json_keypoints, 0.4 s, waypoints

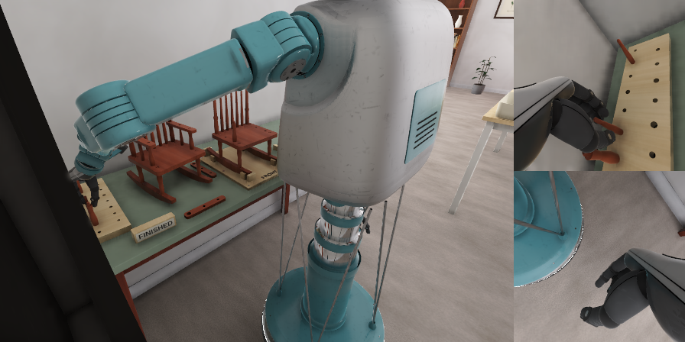R 36 -299 458, -66 -6 -75, 74 7 -67, 24, tips 15 19 124, 16 74 126, 6 43 74. L 495 558 796, 0 0 -100, -76 -65 0, 22, tips 15 -28 124, 24 -66 125, 6 -65 125. Base. Camera -308 646 1260, 63 -60 -49, -69 -73 0
{"right": {"points": [115.4, -291.8, 547.3, 19.3, -300.3, 472.5, 52.3, -297.3, 443.0], "thumb": [15.2, 19.4, 124.2], "index": [15.5, 74.1, 125.7], "middle": [6.3, 43.5, 74.5]}, "left": {"points": [494.6, 558.6, 915.6, 478.8, 544.6, 795.6, 511.0, 571.9, 795.6], "thumb": [15.4, -28.3, 124.2], "index": [23.9, -65.6, 125.2], "middle": [6.1, -65.5, 125.2]}, "base": [0.0, 0.0, 0.000]}

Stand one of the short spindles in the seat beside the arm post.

{"right": {"points": [115.2, -291.8, 547.3, 19.1, -300.3, 472.6, 52.2, -297.3, 442.9], "thumb": [15.0, 19.0, 125.0], "index": [15.5, 74.3, 125.7], "middle": [6.3, 43.5, 75.0]}, "left": {"points": [494.4, 558.0, 892.1, 478.8, 544.0, 772.1, 511.2, 571.5, 772.2], "thumb": [15.5, -28.0, 124.3], "index": [23.8, -65.4, 125.0], "middle": [6.1, -65.0, 125.8]}, "base": [0.1, 0.0, 0.000]}
